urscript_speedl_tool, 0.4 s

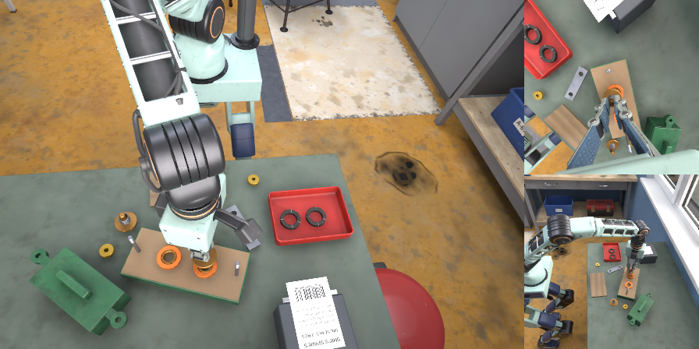R -53 550 201, 1 100 1, -21 1 -98, 11. Base. Camera 660, 7 84 54, 100 -9 0

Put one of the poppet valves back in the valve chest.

speedl(in_tool([0.002, 0.012, 0.026, 0.00, 0.00, 0.00]), a=5)
rq_move(254)
set_base([0.000, 0.000, 0.000])
